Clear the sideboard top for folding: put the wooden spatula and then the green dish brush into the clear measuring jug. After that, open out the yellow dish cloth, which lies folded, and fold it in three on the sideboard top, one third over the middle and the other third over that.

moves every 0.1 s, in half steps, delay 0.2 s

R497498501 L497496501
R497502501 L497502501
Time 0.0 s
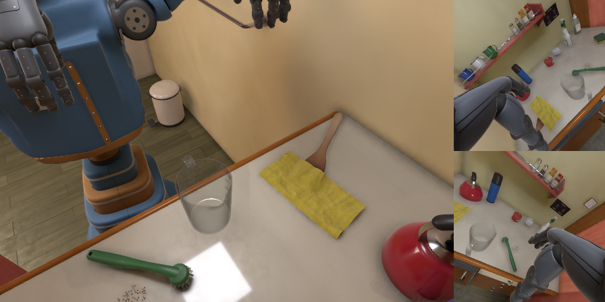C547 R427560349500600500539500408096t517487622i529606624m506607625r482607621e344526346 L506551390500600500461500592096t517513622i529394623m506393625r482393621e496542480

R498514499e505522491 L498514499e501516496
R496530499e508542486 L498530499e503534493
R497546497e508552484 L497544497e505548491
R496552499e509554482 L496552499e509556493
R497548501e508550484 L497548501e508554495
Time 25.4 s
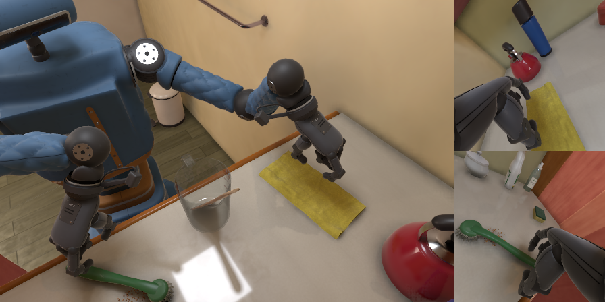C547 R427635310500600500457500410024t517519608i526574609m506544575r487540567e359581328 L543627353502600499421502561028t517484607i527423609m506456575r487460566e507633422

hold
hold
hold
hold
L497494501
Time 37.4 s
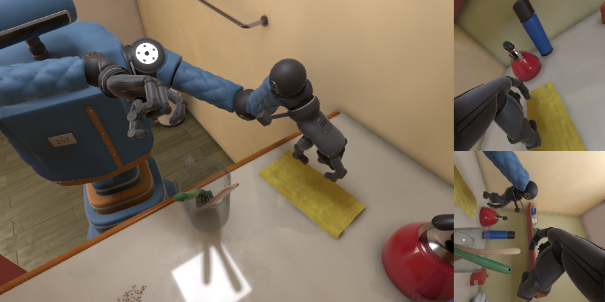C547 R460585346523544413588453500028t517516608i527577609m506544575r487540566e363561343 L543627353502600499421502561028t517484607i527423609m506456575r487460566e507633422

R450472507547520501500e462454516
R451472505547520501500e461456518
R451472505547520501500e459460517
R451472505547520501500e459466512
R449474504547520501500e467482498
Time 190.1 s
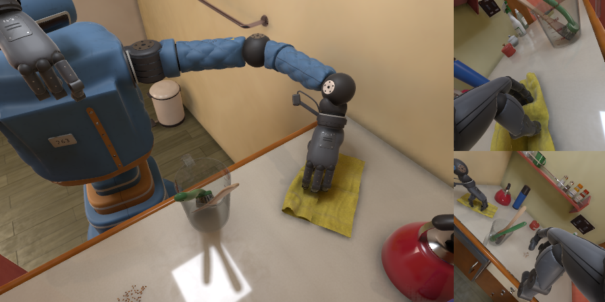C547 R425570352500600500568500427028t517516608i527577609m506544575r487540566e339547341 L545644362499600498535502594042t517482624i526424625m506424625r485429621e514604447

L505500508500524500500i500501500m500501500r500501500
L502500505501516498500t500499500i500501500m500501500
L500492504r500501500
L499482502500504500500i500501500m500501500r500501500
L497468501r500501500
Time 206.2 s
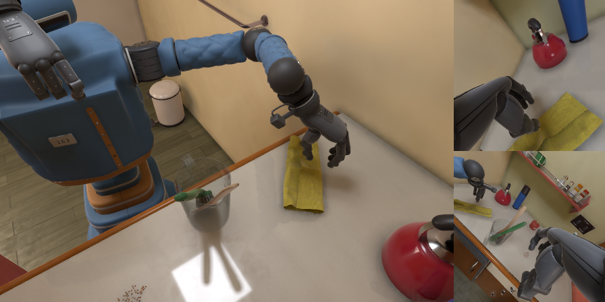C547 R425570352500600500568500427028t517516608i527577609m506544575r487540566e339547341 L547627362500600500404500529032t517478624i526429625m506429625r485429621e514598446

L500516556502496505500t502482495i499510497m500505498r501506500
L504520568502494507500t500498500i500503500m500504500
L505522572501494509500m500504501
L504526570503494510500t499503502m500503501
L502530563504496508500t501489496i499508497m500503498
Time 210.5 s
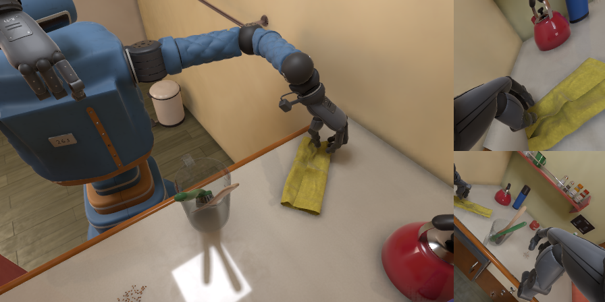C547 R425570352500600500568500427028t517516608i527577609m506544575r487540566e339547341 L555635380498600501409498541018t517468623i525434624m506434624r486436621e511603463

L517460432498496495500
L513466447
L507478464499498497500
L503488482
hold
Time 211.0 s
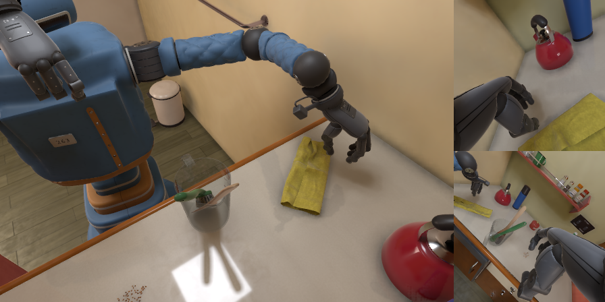C547 R425570352500600500568500427028t517516608i527577609m506544575r487540566e339547341 L560626363501600500408501538029t517476623i526430624m506430624r485430621e514598446

L497496501
hold
L497494503t500504500i500496500m500496500r500496500
L493484508500502500500t500510500i501491500m500491500r499490500
L491472514500504500500t500515500i501486500m500486500r499488500
L486460520500506500500t500517500i502484500m500483500r499486500
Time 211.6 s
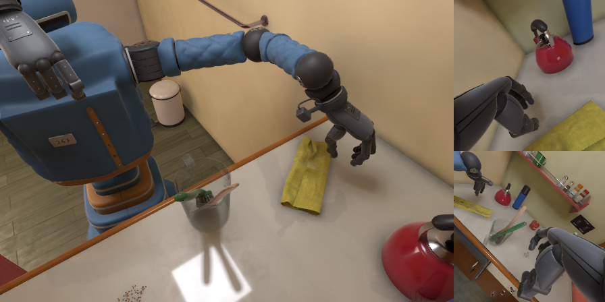C547 R425570352500600500568500427028t517516608i527577609m506544575r487540566e339547341 L560625362501600499408501538033t517478623i526428624m506428624r485428621e514597445

L482452525500508500500t500518500i502483500m500483500r498483500
L481446527502508501500t500516501i502483500m500483500r498483499
L481446527502508501500t500517499i501487500m500483500r498481499
L482446525500510500500t500511498i501492500
L482448525499510502500i501495499r499494500
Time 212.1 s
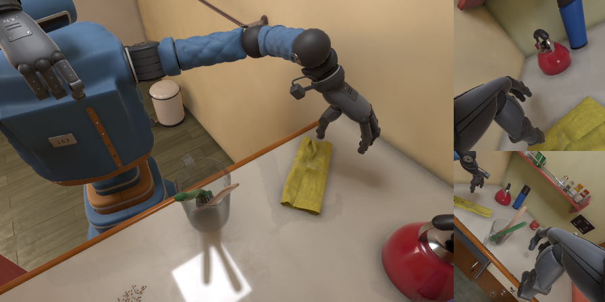C547 R425570352500600500568500427028t517516608i527577609m506544575r487540566e339547341 L557614368501600500410501544086t517504624i528401625m506402625r483403621e513596449

L481448527501508503500r500499500
L482450525502508501500
L483456522500508500500
L487466517500506500500
L492480510
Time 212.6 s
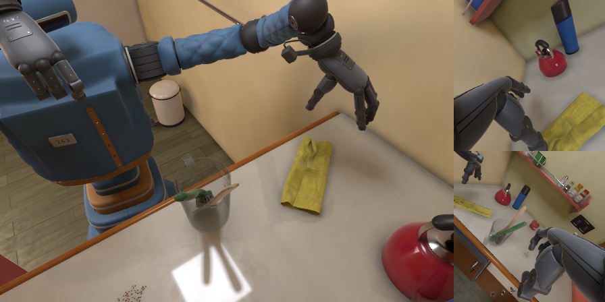C547 R425570352500600500568500427028t517516608i527577609m506544575r487540566e339547341 L553601374500600500414500552096t517513622i529394624m506393624r482393621e513594451

hold
L497496501
hold
hold
hold
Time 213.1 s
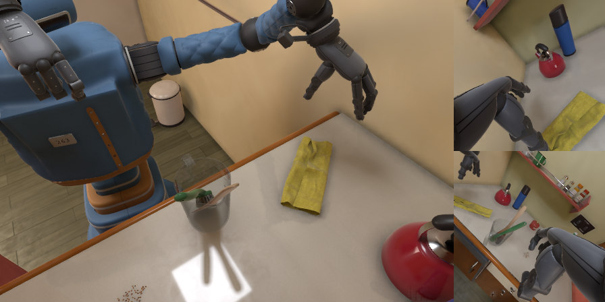C547 R425570352500600500568500427028t517516608i527577609m506544575r487540566e339547341 L552598376500600500415500553096t517513622i529394624m506393624r482393621e513593451

hold
hold
hold
hold
hold
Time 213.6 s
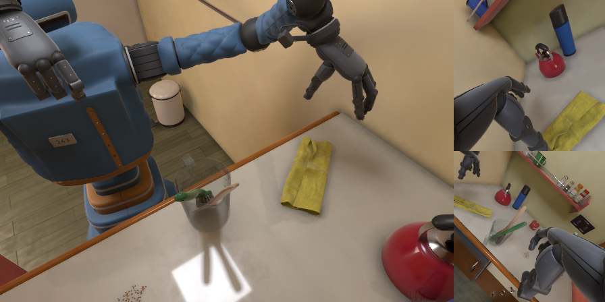C547 R425570352500600500568500427028t517516608i527577609m506544575r487540566e339547341 L552598376500600500415500553096t517513622i529394624m506393624r482393621e513593451

hold
hold
hold
hold
hold
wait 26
done
